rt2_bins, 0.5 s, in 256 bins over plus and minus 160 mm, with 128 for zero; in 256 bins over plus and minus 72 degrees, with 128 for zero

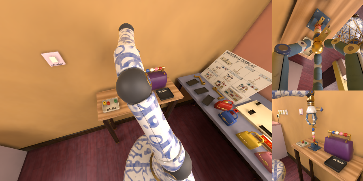R 528 191 254, 1 1 -100, -93 -37 -1, 32, tips 0 -24 147, 21 12 147, -21 12 147. Camera 18 150 675, 66 -1 -76, -1 -100 0

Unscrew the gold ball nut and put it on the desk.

0 128 128 128 128 128 131 240 128 132 128 124 125 128 132 125 128
